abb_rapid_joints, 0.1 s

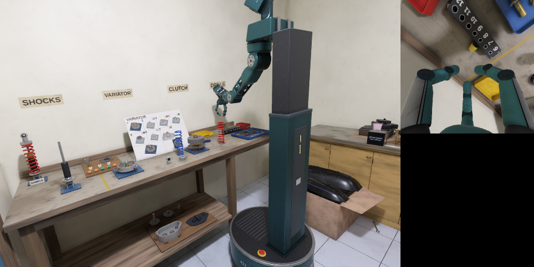R joints 15 46 63 -35 -82 -122, 633 -212 945, 10 -4 -99, -26 96 -6, 34, tips 0 -27 151, 22 13 151, -20 12 151. Torso joints 694. Base. Camera -662 986 1233, 78 -57 -25, -60 -80 -8
MoveAbsJ [14.8,46.1,63.2,-34.9,-82.0,-121.7], vmax, fine, tool0;
g_MoveTo 33.5;
Set_thumb [0.0,-26.7,151.3];
Set_index [21.7,12.5,151.0];
Set_middle [-20.3,11.7,150.7];
Set_torso [693.6];
Set_base [0.0,0.0,0.0];

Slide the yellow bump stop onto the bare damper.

MoveAbsJ [14.4,42.0,69.5,-37.6,-79.5,-114.7], vmax, fine, tool0;
g_MoveTo 32.6;
Set_thumb [0.0,-27.7,152.3];
Set_index [23.7,13.5,152.0];
Set_middle [-24.3,13.7,151.7];
Set_base [-0.1,0.0,0.0];
